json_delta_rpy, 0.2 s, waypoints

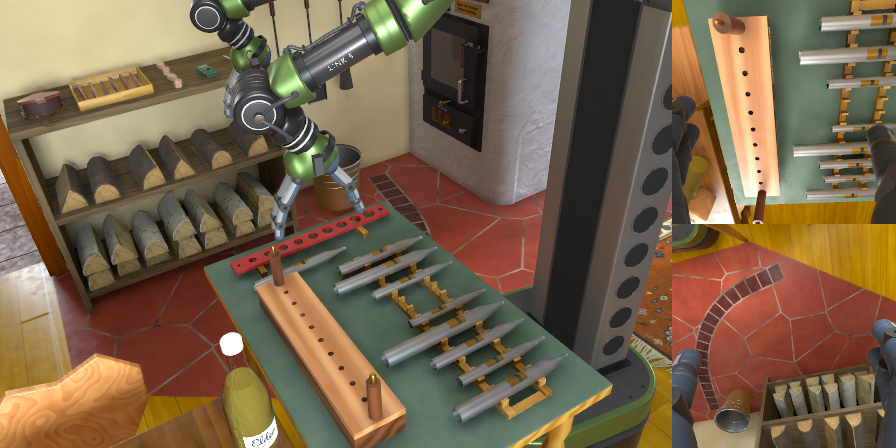R 548 -412 256, 0 0 -100, 100 0 0, 126, tips 0 -75 146, 12 74 147, -12 74 147. L 565 62 224, 0 0 -100, -100 0 0, 126, tips 0 75 145, 12 -74 147, -12 -74 147. Base. Camera 781 864 767, -24 -79 -56, -93 35 -8

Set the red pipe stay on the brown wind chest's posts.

{"right": {"position": {"x": 3.7, "y": 7.0, "z": -1.2}, "rotation": {"roll": -0.6, "pitch": -1.4, "yaw": -2.0}, "grip": 0.99, "thumb": {"thumb_x": 0.0, "thumb_y": 5.0, "thumb_z": 0.0}, "index": {"index_x": 0.0, "index_y": -5.0, "index_z": 0.0}, "middle": {"middle_x": 0.0, "middle_y": -5.0, "middle_z": 0.0}}, "left": {"position": {"x": -1.8, "y": 4.6, "z": 0.1}, "rotation": {"roll": -0.3, "pitch": -0.3, "yaw": 1.0}, "thumb": {"thumb_x": 0.0, "thumb_y": -5.0, "thumb_z": 0.0}, "index": {"index_x": 0.0, "index_y": 5.0, "index_z": 0.0}, "middle": {"middle_x": 0.0, "middle_y": 5.0, "middle_z": 0.0}}, "base": {"forward": 0.0, "left": 0.1, "turn_left": 0.0}}
